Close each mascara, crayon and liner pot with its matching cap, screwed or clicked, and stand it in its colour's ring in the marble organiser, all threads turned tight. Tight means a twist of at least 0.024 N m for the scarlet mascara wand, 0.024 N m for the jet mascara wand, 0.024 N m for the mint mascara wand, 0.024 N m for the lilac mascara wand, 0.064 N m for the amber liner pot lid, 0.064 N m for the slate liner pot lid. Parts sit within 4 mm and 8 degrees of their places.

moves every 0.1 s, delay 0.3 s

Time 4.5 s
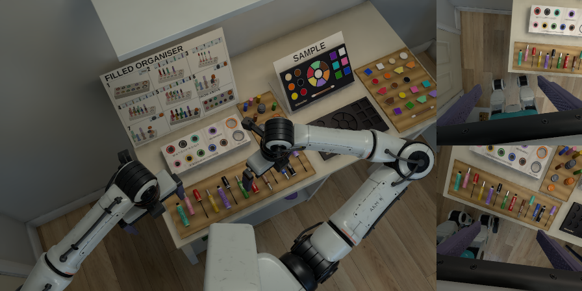C568 R532763337500600500578500562128e605708327 L461744305500600500578500563128e414694248

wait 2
R501500501
R502501502500502501500
R502501504499503501500e504503498
R503502505499504502500e504502496
R503502506499504502500e506504496
R505503507498505502500e506509498
R505504508498506503500e507511497
R505505509498506503500e509512496
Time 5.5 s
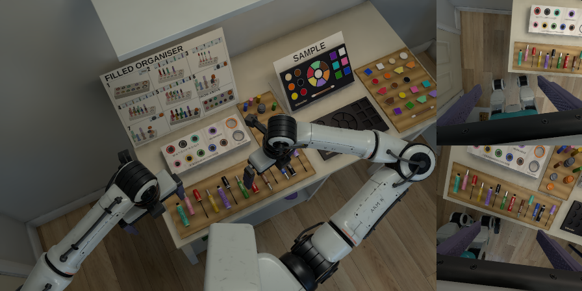C568 R533764339498600499581503558128e608710326 L461744305500600500578500563128e414694248

R505506509497507503500e507512497
R504508509496507504500e507514497
R503509509496506504500e506517499
R502510509496506504500e504517500
R500513508496506504500e504518500
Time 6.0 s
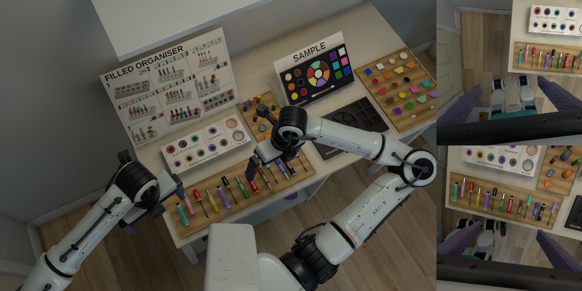C568 R536767344491599494587511548128e612718325 L461744305500600500578500563128e414694248

R498514508496505504500e500518503
R496514507495504503500e498519506
R494516506495503503500e496519508
R491516505495502502500e494520508
R489516505496501502500e492519511
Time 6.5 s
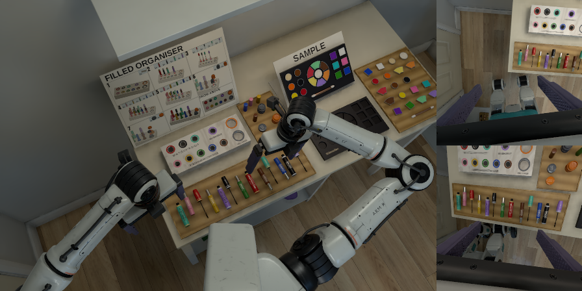C568 R536773348482597487590522537128e613728326 L461744305500600500578500563128e414694248

R487516505496500501500e489514511 Le500499500
R486515504497499500500e488511513
R484515505497498499500e485511515
R484515504498498498500e485508514
R486512504499498497500e485504513
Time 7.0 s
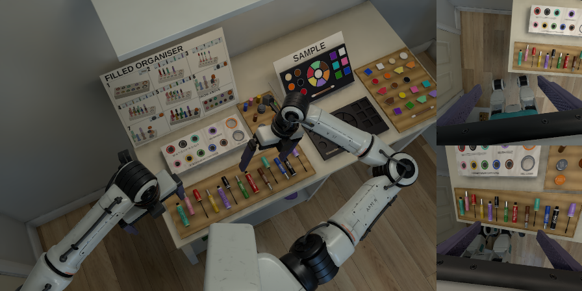C568 R531781351478595479590528533128e609736330 L461744305500600500578500563128e414694248

R487510505500497497500e484500513
R488510506501497496500e485497512
R490508506502497495500e484494512
R491507507502497495500e485492511
R493505508503498495500e485491510
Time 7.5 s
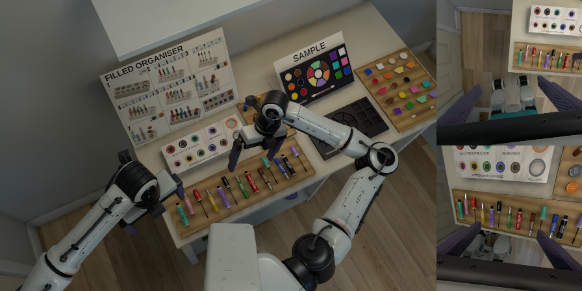C568 R522789354484595475590525537128e598739339 L461744305500600500578500563128e414694248

R496504509504498495500e487492508
R498503509504498495500e488491507 Le500499500
R498502509504499495500e488489506 Le500500500
R499500509504499495500e489490505
R501499509503499495500e491491504
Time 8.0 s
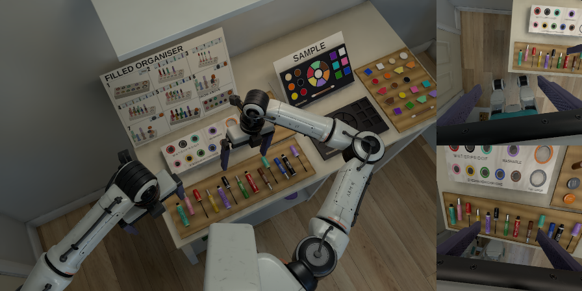C568 R518792358495598479590513542128e590735345 L461744305500600500578500563128e414694248

R501499508503499496500e492490503
R501499507503500497500e494491502
R501499505502500498500e497495501
R501500504502500498500e497497501
R501500502501500499500
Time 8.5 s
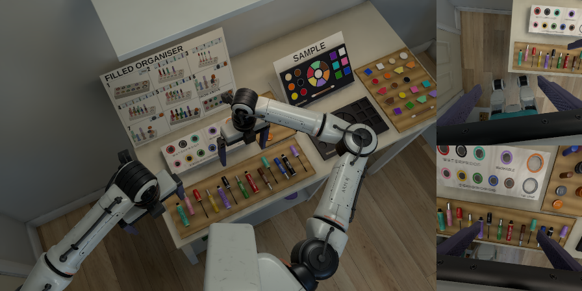C568 R518792363504599485590503544128e586730346 L461744305500600500578500563128e414694248

hold
hold
R503500494494500497460 L495498504503501497500
R506502486487500494460 L488497509507502494500
R510515477480500490460 L475502517510503490500
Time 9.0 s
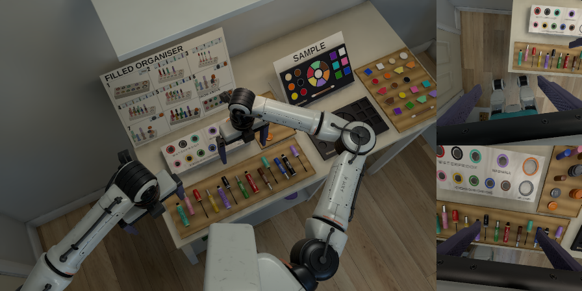C568 R518792364506599487590500544128e585729347 L461744305500600500578500563128e414694248

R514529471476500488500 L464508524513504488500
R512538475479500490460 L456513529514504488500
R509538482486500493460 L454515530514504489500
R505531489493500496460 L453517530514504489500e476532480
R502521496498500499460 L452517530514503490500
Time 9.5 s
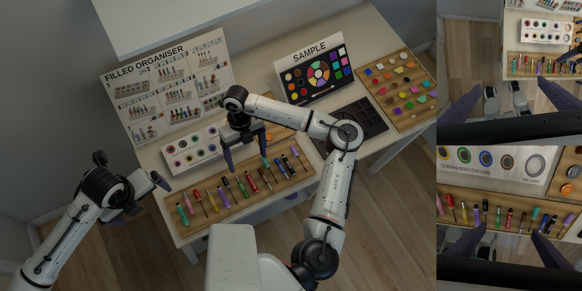C568 R523799355519590461590500544092e578732350 L451745312514598514579480557128e403702242

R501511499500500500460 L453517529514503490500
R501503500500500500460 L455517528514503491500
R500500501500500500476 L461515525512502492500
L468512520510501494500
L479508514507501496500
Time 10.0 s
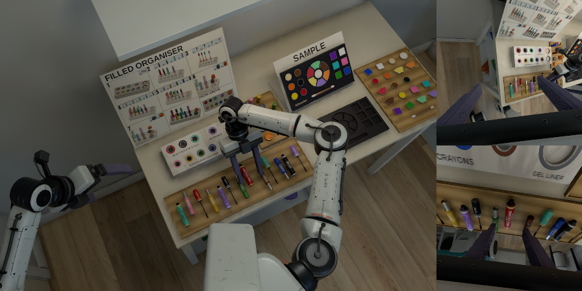C568 R525813350525582448590500544050e573739351 L425754328536585537575450542128e391720233

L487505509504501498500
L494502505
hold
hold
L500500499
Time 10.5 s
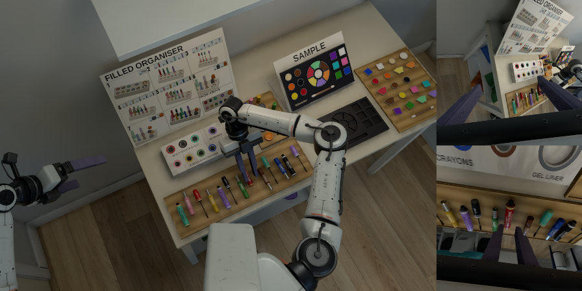C568 R525813350525582448590500544026e573739351 L408760338547574548570436530128e390731235

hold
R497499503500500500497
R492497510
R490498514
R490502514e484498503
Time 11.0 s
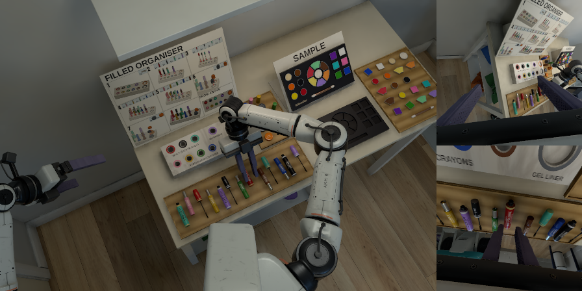C568 R525813350525582448590500544026e573739351 L408760338547574549571436530128e390731234

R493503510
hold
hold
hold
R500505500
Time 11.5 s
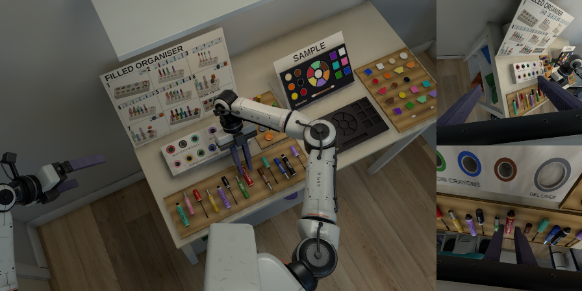C568 R521813356525582448590500544023e565739353 L408760338546574549571436530128e390731234

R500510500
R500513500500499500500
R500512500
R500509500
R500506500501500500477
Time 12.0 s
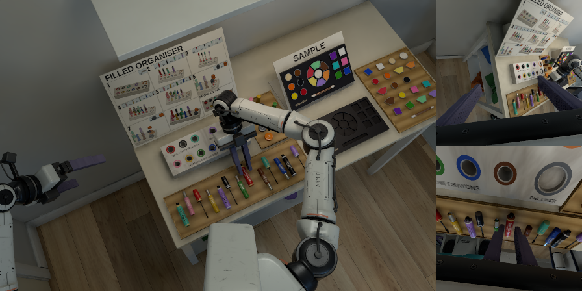C568 R521816356525582448590500544023e565740353 L408760338546574549571436530128e390731234

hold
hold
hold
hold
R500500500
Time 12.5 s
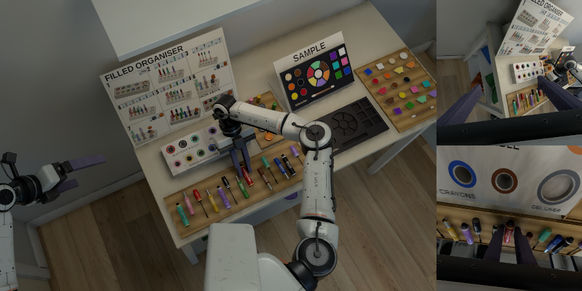C568 R521820356526582449590500545023e564741353 L408760338546574549571436530128e390731234

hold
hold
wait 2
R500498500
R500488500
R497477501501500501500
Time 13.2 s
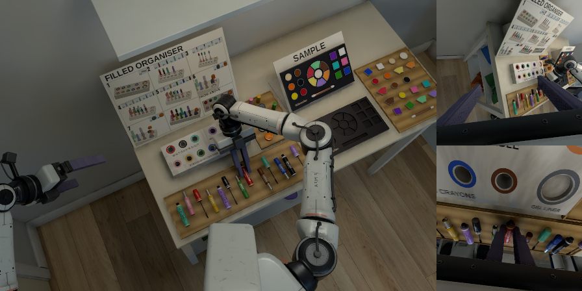C568 R521820356526582449590500545018e564741353 L408760338546574549571436530128e390731234

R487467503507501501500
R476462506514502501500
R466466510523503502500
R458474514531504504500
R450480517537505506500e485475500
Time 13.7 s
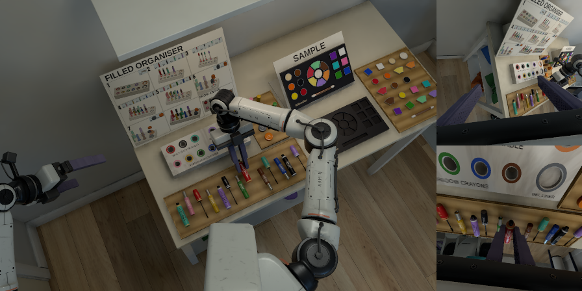C568 R517808357524586456590497543018e566737353 L409760338546574549571436530128e390731234

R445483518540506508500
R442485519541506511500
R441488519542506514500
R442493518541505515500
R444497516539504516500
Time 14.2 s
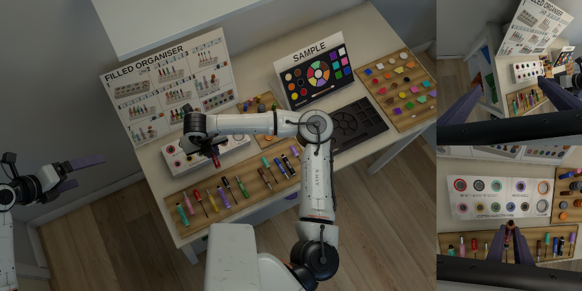C568 R488794367511596525595483525018e555723353 L408760338547574549571436530128e390731234

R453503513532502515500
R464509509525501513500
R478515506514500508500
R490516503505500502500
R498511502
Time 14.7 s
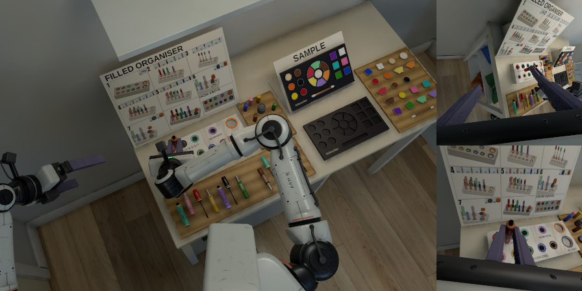C568 R460794375492561579599499511017e530726349 L408760338546574549571436530128e390731234

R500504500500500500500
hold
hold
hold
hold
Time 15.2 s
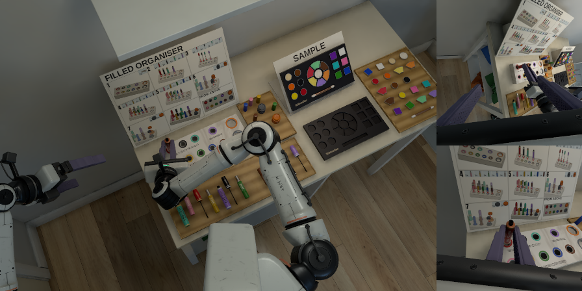C568 R457798375491557582599500511017e526730348 L408760338546574549571436530128e390731234

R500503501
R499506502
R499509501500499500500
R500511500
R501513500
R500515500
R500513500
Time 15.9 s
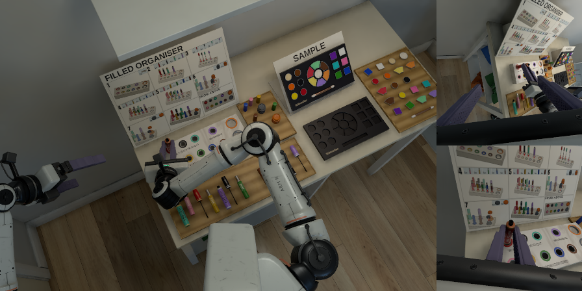C568 R457801376490557581599500512017e526731348 L408760338546574549571436530128e390731234

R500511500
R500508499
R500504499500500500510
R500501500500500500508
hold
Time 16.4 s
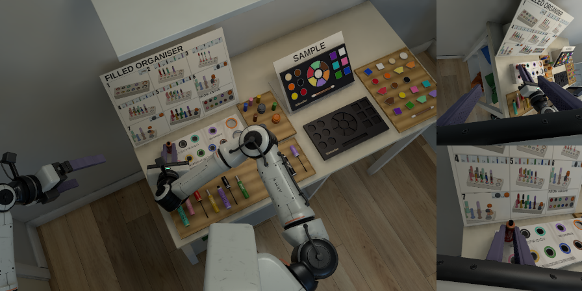C568 R457808376490557581599500512017e525735348 L408760338546574549571436530128e390731234

hold
hold
hold
hold
hold
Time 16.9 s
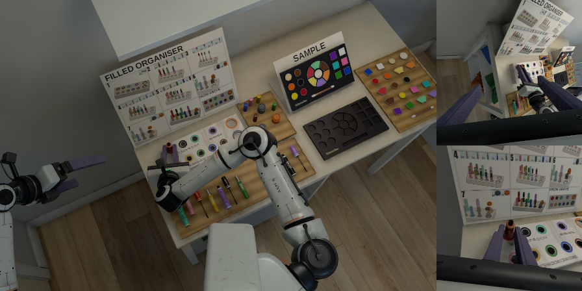C568 R457809376490557581599500512025e524736348 L408760338546574549571436530128e390731234

R501493491
R502488480498500499497
R505491471485500492500
R508498465470499486500
R509502459462497484500
R510504454459496484500
R510505451457495485500
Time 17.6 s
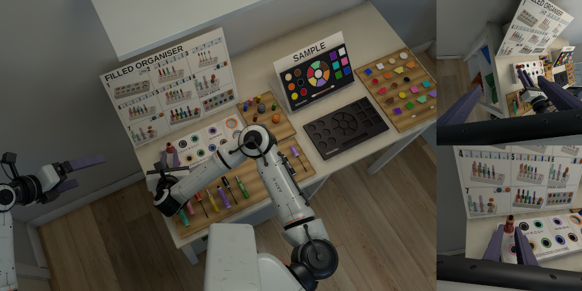C568 R459805366495570572599494513022e526730348 L408760338547574549571436530128e390731234

R510506451456494487500
R509506452457494490500
R509506454458495492500
R508507460462495494500
R506509467468496497500
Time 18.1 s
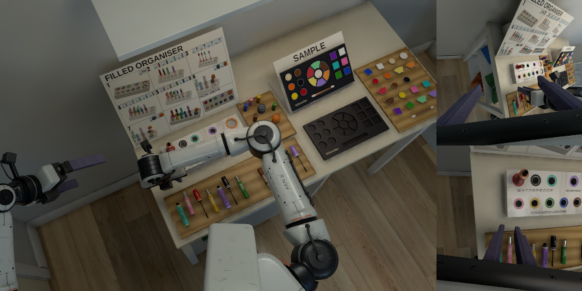C568 R464807340516599502593485532022e527735349 L408760338546574549571436530128e390731234

R504511478479498498500
R503511489490499499500
R501507495
hold
R500501500500500500500
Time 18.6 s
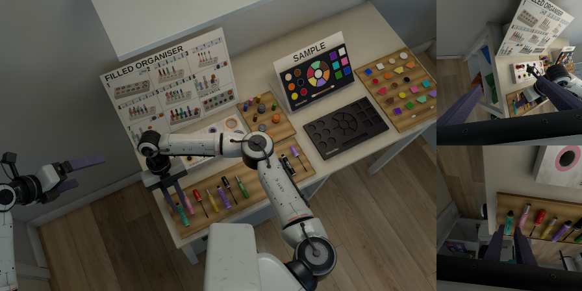C568 R467812323525584451590499544022e525746347 L408760338546574549571436530128e390731234

hold
hold
R500505500
R500509500
R500511501
